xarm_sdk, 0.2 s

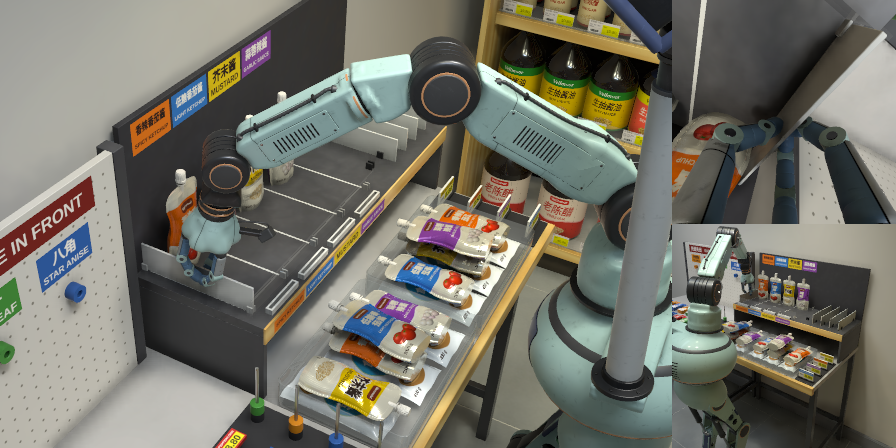R 608 288 212, 21 1 -98, 0 100 1, 0, tips 0 -9 145, 5 5 145, -5 5 145. Base. Camera -100 1261 1214, 34 -72 -60, -89 -46 4
arm.set_servo_cartesian([607.7, 288.0, 211.8, 179.2, 12.2, 179.8])
arm.set_gripper_position(0)
arm.move_thumb(0.0, -8.7, 145.0)
arm.move_index(4.7, 4.6, 145.2)
arm.move_middle(-4.7, 4.6, 144.9)
base.move(0.0, 0.0, 0.0)

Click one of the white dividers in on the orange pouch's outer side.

arm.set_servo_cartesian([607.2, 287.1, 200.8, 179.3, 12.1, 179.8])
arm.set_gripper_position(249)
arm.move_thumb(0.0, 21.0, 122.8)
arm.move_index(-28.4, -16.7, 110.1)
arm.move_middle(28.7, -17.0, 110.2)
base.move(-0.1, -0.1, 0.0)
